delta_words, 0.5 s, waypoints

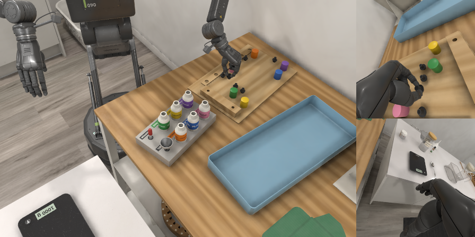R -446 764 801, 0 100 0, 22 0 -98, 96, tips 15 -12 123, 21 106 124, 4 106 125, -13 107 122, -28 104 102. L 237 1012 1106, 0 100 0, -90 0 44, 0, tips 15 -37 124, 16 -60 125, 7 -44 70, -10 -40 62, -21 -39 56. Base. Camera 1081, 0 77 64, 100 0 0

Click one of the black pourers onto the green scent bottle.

R right 0 tipaway 0 L left 84 up 64 near 83 cw 9 close 1t501494498i501506498m500500496r500499497l500498497 B499500500
